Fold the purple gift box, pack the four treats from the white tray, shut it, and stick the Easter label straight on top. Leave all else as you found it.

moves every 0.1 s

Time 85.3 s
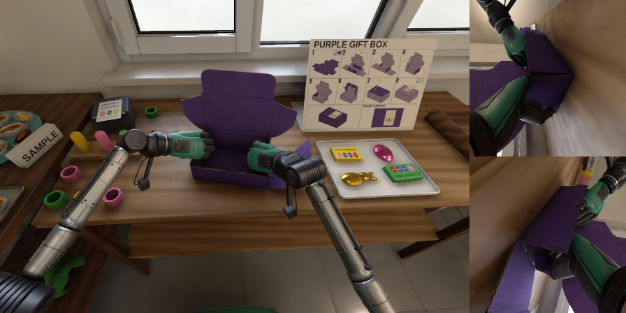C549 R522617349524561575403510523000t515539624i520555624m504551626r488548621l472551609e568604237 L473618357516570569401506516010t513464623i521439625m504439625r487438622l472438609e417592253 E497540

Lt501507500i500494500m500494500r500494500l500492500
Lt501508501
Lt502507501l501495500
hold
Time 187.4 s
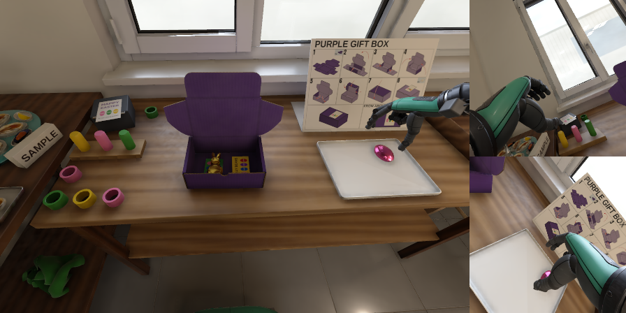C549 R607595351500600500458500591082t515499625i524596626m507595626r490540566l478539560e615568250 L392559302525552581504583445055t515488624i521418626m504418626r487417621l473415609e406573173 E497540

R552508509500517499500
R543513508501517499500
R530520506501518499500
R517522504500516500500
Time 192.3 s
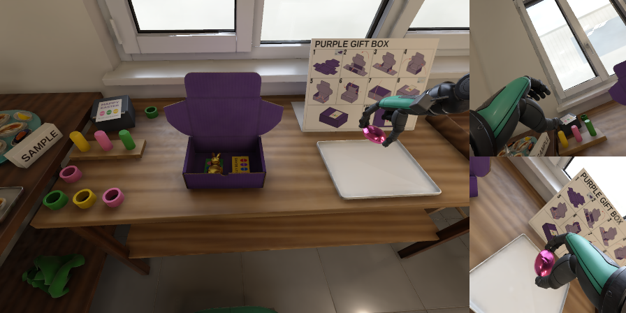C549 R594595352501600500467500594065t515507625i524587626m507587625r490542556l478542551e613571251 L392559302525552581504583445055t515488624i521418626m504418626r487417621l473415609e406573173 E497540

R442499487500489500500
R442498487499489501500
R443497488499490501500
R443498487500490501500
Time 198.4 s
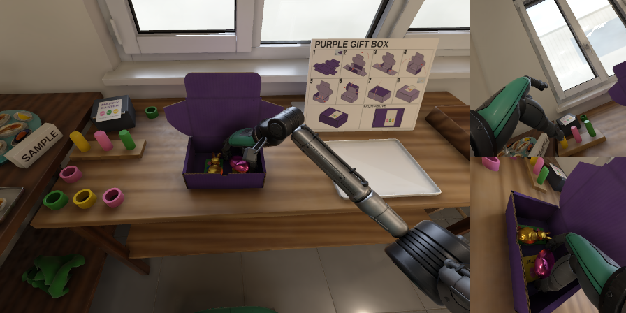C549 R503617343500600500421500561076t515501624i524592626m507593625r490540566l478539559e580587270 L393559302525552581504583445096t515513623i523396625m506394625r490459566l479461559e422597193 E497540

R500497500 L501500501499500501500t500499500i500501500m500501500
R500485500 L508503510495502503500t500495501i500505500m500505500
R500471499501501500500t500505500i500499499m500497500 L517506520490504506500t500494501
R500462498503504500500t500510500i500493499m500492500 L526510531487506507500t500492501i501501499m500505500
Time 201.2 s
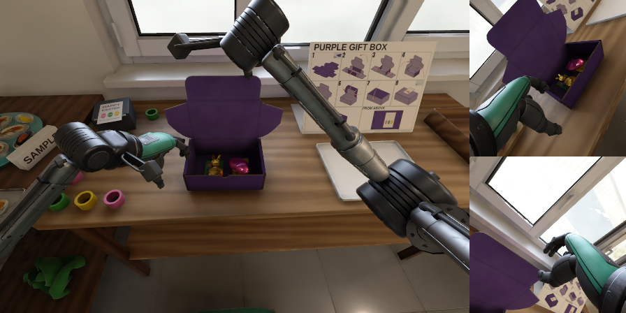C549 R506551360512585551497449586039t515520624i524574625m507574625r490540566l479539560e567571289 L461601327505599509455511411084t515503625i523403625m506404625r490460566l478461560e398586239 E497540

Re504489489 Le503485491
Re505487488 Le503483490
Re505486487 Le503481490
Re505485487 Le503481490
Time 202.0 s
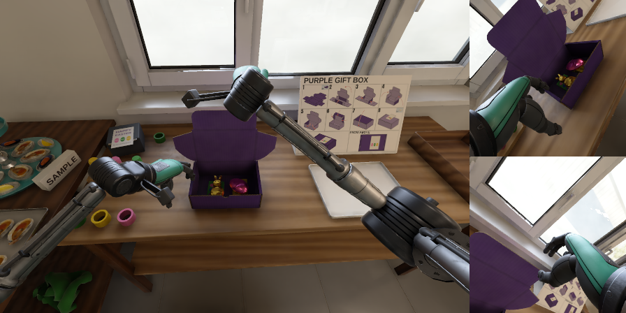C545 R506568367512585551497449586039t515520624i524574625m507574625r490540566l479539560e570578287 L461619333505599509455510411084t515503625i523403625m506404625r490460566l478461560e400590240 E497540

Re501493496 Le502492497
L500499500
hold
hold
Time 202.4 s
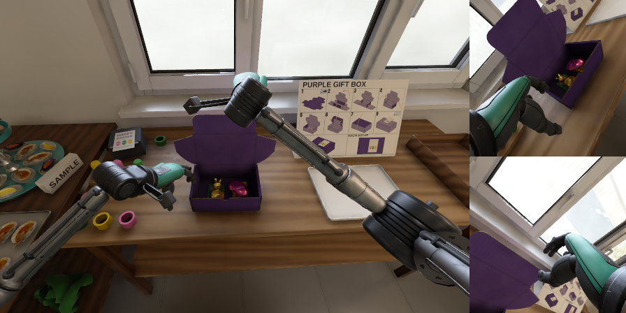C544 R506570368512585551497449586039t515520624i524574625m507574625r490540566l479539560e570578287 L461621334505599509455510411084t515503625i523403625m506404625r490460566l478461560e400590239 E497540

hold
hold
R500505501500501500500t500502500i500499500m500499500 L500504499
R500513503499501500500t500507500i500493500m500493500 L501509498
R499518504t500511500i500488500m500488500 L501513497
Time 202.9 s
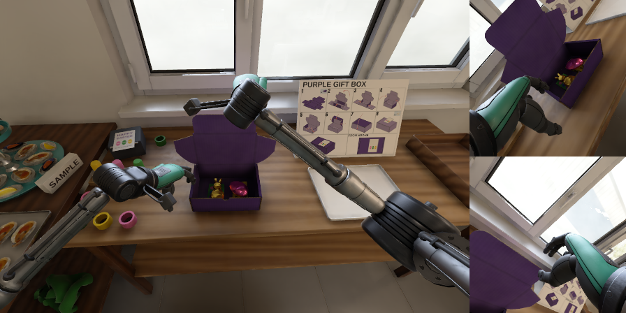C544 R506572368513585550497450586036t515522624i524572625m507573625r490540566l479539560e570579286 L461622334505599509455510411084t515503625i523403625m506404625r490460566l478461560e400590239 E497540

R499518504499501500500t500503500i500499500m500499500l500500499 L501512497
R499517504499501500500t501510498i499496499m500496499r500500498l500500498 L501512498
R499515504t500502500i500497500m500496500r500499500l500499500 L501510499
R500510503t500504499i500496499m500496499r500500499 L500508499
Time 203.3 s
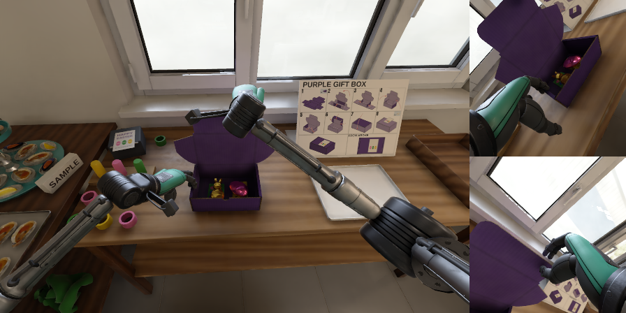C544 R505580370513586549498451587019t515531623i523565625m507566625r490540565l479539559e569581285 L461626333505599511455512411084t515503625i523403625m506404624r490460566l478461560e401591237 E497540

Rt501510497i499494498m499494498r500500498l500500499 Lm500499501
Rt500498500i500501500m499500500r500500501l500501500
R500500501t500503499i500498500m500498500r500500499l500501499 Lm500499502
Rt500507498i500496500m500496499r500501498l500501498
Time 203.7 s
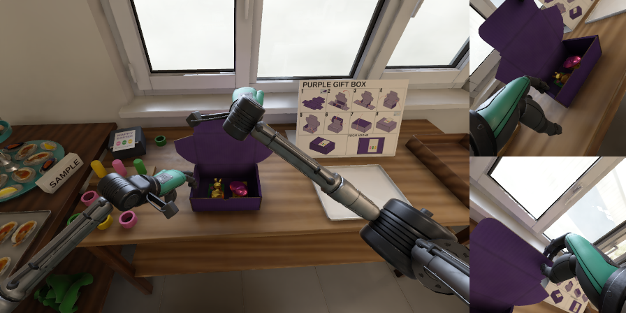C544 R505581370513586549498451587014t516533623i523563625m506562624r490540565l478539559e569581285 L461626333506599512456513411084t515503625i523403625m506404624r490460566l478461560e401591237 E497540

Rt502517494i499491497m500491496r500500497l501500497
Rt499495502i500502501m500501501r500500502l501499501
Rt499489504i501500502 Lm501498502
Rt500496502i500503501m500501501r500500502l500500502
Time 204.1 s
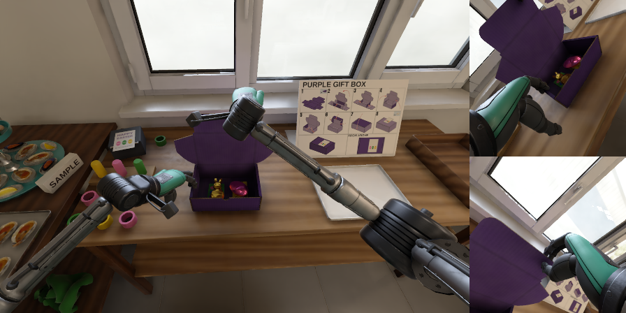C544 R505581370513586549498451587010t515535623i523560625m506560624r490540565l479539558e569581285 L461626334506599512456513411084t515503625i523403625m506405625r490460566l478461560e401591237 E497540

Rt501511496i499495498m500494498r500501498l500501498
Rt502523492i498490496m500489496r500500497l500500497 Lm500497502
Rt499501501i501499501m500498501r500500501l500500501
Rt500494502i501505502m500502501
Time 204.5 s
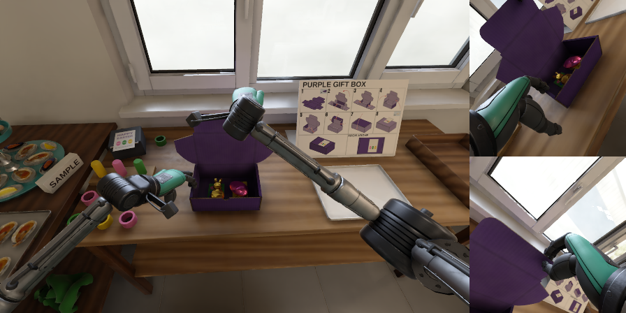C544 R505581370513586549498451587001t516541622i523556624m507557624r490540563l479539557e569581285 L461626334506599512456514411084t515503625i523403625m507405626r490460566l478461560e401591237 E497540

Rt500502499i500501500m499498499r500500501l500500501 Lm500496501
Rt502513495i499495498m499493497r500500497l500500498
Rt502519493i498490497m499490496l501500497
Rm500490496r500500497
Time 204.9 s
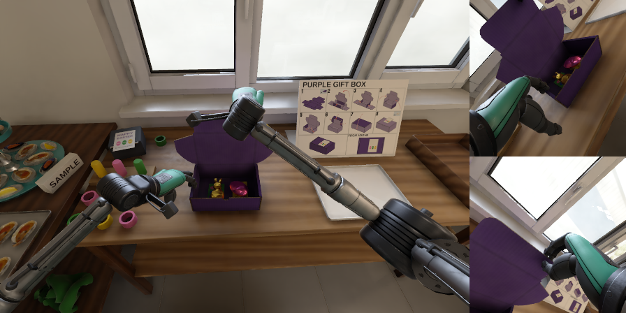C544 R505581370513586549498451587000t515542622i523556624m506557624r490540563l479539557e569581285 L461626334506599512456514411084t515503625i523403625m506405626r490460566l478461560e401591237 E497540

Rr500500497l501501498 Lm500496501
Ri499493497m500489495l501501498
Rr500500497l500500498 Lm500496501
Rr500500497l500500498 Lm500495501
hold
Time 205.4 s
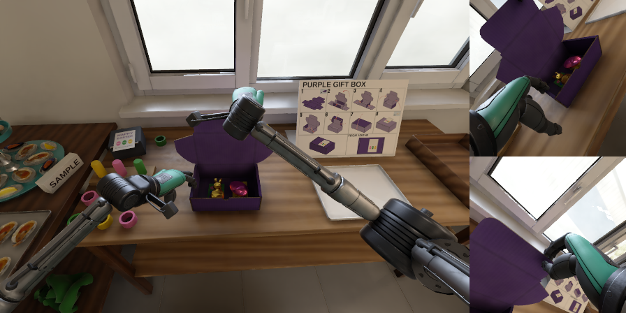C544 R505581370513586549498451587000t515541622i523555624m507556624r491540559l479540554e569581285 L461626334506599512456514411084t515503625i523403625m506404626r490460566l478461560e401591237 E497540

Rt502516493r499501498l500501498
R500501503 Lm500495500
hold
Rr500501499l500501499
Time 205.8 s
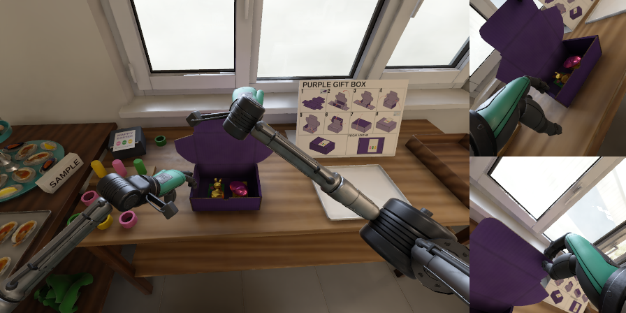C544 R505581371513586549498451587000t515542622i523555624m507556624r490541557l478541551e569581285 L461626333506599512456513411084t515503625i523403625m506404625r490460566l478461560e401591237 E497540

hold
Lm500495501
Rr500502499
R500502497503500500500
R500503489510501500500
R500506482516500500500e517511483
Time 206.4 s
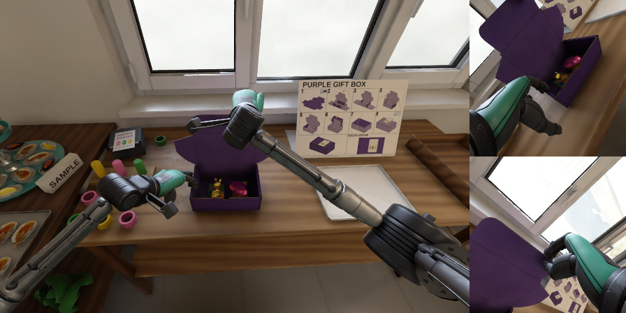C544 R505581368513582556499443582000t515542622i523555624m507556625r490543556l478542551e571583283 L461626333506599512456513411084t515503625i523403625m506404625r490460566l478461560e401591237 E497540

R500509479519500500500e519512481
R500512480519500500500
R500515482518500500500
R500518485518500500500t502513495i499492497m498488494 Lm500495502
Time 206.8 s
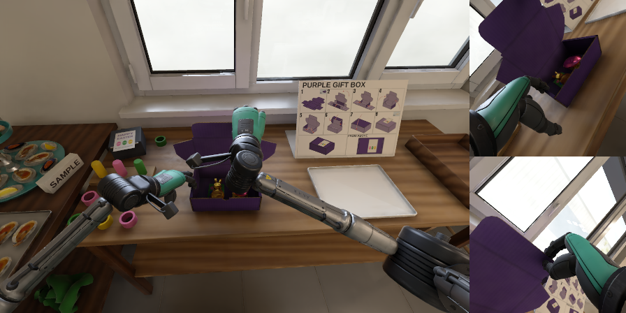C544 R505583361513564576499424564000t515544621i523557624m507558625r490543556l478542551e577587277 L461626334506599512456513411084t515503625i523403625m506403625r490460566l478461560e401592237 E497540

R500522487518500500500 L500507501497500501500
R500525488518500500500t503510497i499490497m499485493
R501529491517500500500
R500531495517500500500t503510495i498489496m500487494
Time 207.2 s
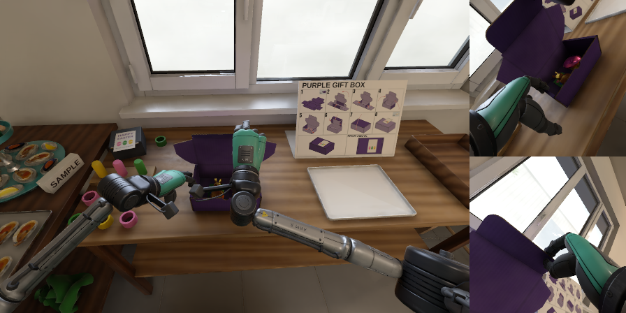C544 R506589356512542590500409542000t515546621i524558625m508558625r490543556l478542551e580591271 L461626334505599512456513411085t515503625i523403625m506403626r490460566l478461560e401592238 E497540

R500531498517500499500 Lm501496500
R499527499516500499500t501507497i499495498m499495498 Lm501496500
R499527498513500500500t500502499i501501500m500501500e491503500
R499525499509499500500t500502499i501502500m501503500
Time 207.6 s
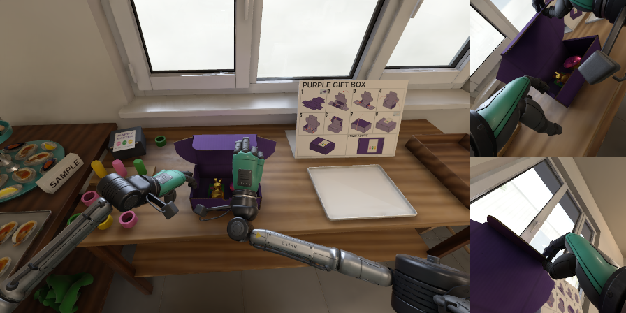C544 R506597354513521597500402522001t515544622i524560625m508559625r490543556l478542551e577594268 L461626334505599512456513411084t515503625i523403625m507404625r490460566l478461560e401592237 E497540

R499523502506499500500t500501499i500502500m501503500
R499520504503500500500t500500499i500501500m500502500
R499516505501500500500m500501500
R499507503497500500500t500493501i499503500m499503500r500499502l500499501
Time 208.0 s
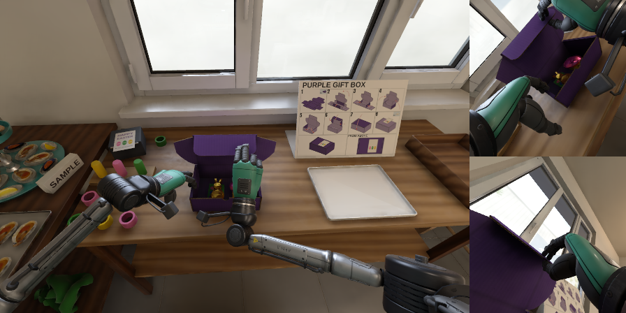C544 R506603354512516598500401517007t515542621i525565626m508565626r490543556l478542551e574595268 L461626334505599512456513411084t515503625i523403625m506404625r490460566l478461560e401592237 E497540

R500497498492500499500t500482502i499509499m499509499r500498504 Lm500495501
R500487496487500500500t500475502i499513498m499513498r500497505l501498505
R500480497484500500500t500482502i499512498m498512498r500499506l501499504
R500477501482500500500t500492501i499508499m498508499r500499504 L498501500497497498500t500495500i500506500m500505500
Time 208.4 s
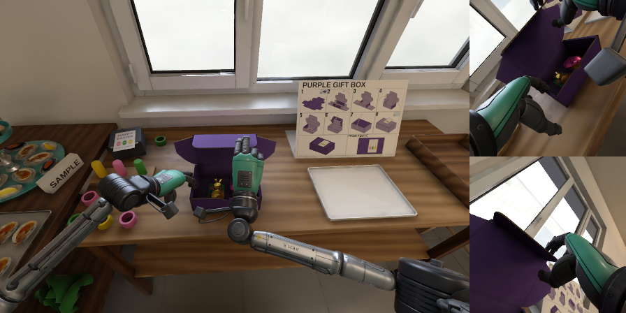C544 R505598353512534593500406534044t515520624i523579624m506578624r490540562l479540556e578594267 L461626334506599512456513411084t515503625i523403625m507404625r490460566l478461560e401592237 E497540

R500476504481500500500r500500504l500500502 L496492498496492493500t500490500i500512500m500511500
R500474501480500500500i501497501m499499501 L492480498497487489500t500489500i500513500
R500470492481500500500i501494501m501495501r500500502l500500502e502495507 L488469498498486487500t500490500i500512500m500512500
R501472486483496498500t500504500i501498501m501499501l500500502 L484465499499486487500t500490500i500511500m500512500
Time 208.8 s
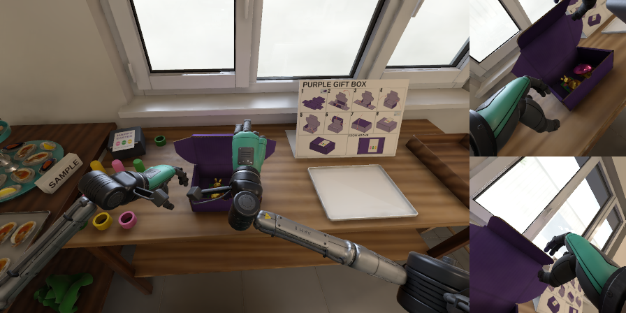C544 R506588350512558581499419558042t515520624i524576625m506577625r490540565l478540558e580592267 L458617332519597511474516405058t515490625i523419625m506417625r490460566l478461560e400591232 E497540

R504479489486490496500t500499500i500499500m501499500r500500501l500500502 L481466501499486486500t500490500i500505500m500505500
R509486494488486495500t500498500i500499500m500499500 L478468504499485486500t500497500i500504500m500505500
R514489497490484495500 L476471506499486487500t500497500m500503500
R517490498490483496500m500498500 L476472508499486487500t500500499i500501500m500501500
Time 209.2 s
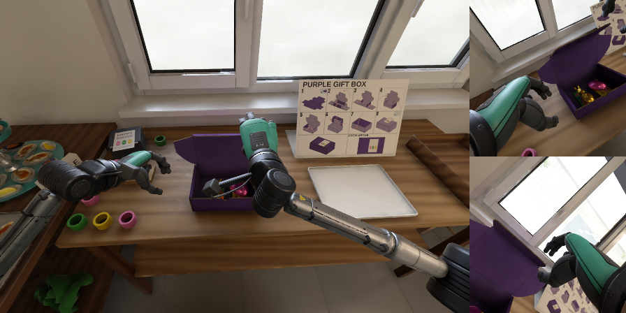C544 R509582348502569572481430568042t515519624i524576625m506576625r490540566l478539559e591586268 L449604334535592516497518402045t515484625i523424625m506424625r490460566l478461560e398590229 E497540

R520494499490483496500 L476473511500486487500t501491499i500504500m500504499r500499498l501500499
R520498501490484496500 L479476516500485487500t500499500i500501500m500501500r500499500l501500500
R520502504490485497500e535465493 L483480523499485487500t500491499i500504499m500505499r500499499l501500499
R520504506491491503500e527472492 L490485530499486486500t500502500i501499500m500499500r500500501l500500501
